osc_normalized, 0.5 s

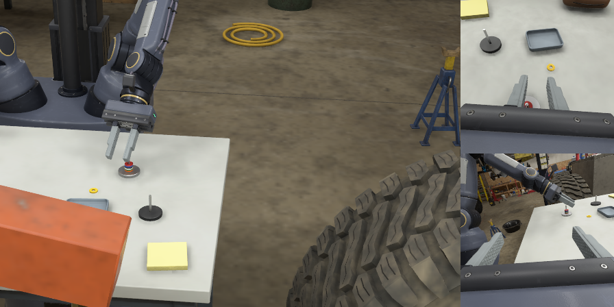R 460 -98 132, -11 99 -7, 99 10 -13, 110. L 574 262 61, 77 -15 -62, -19 -98 0, 30. Camera 1996 572 866, -87 -4 -48, -6 100 3

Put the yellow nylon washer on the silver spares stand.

[0.000, 0.000, 0.000, 0.000, 0.000, 0.000, -1.00, 0.179, -0.131, -0.054, -0.003, -0.016, 0.445, 0.46]
